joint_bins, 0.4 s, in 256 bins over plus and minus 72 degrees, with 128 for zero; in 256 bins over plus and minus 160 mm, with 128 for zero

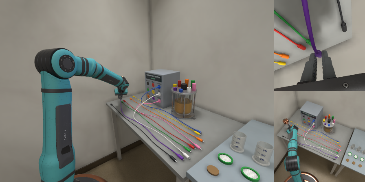R joints -54 9 109 48 41 -70, 410 667 834, -12 66 -74, -99 -7 10, 12. Base. Camera 345 -469 1251, 19 93 -31, 97 -22 -7

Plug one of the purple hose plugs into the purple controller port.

128 127 124 93 126 176 1 128 128 128
